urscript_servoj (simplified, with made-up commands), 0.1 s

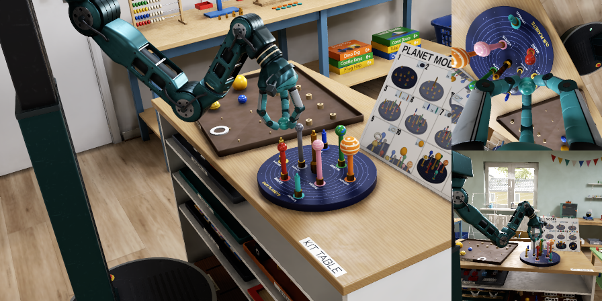R joints 41 39 106 -13 -103 -167, 446 -344 163, 5 -4 -100, -48 87 -6, 27, tips 0 -21 152, 19 11 152, -19 11 151. Torso joints 602. Base. Camera -9 -1518 755, 22 86 -46, 94 -31 -12
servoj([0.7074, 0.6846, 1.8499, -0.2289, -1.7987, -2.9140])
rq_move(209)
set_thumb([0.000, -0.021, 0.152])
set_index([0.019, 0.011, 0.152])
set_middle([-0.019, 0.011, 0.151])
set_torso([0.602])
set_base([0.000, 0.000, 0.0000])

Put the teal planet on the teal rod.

servoj([0.7986, 0.7747, 1.6743, -0.2305, -1.7365, -2.8968])
rq_move(234)
set_thumb([0.000, -0.014, 0.149])
set_index([0.010, 0.006, 0.148])
set_middle([-0.010, 0.006, 0.148])
set_base([0.000, 0.000, -0.0001])
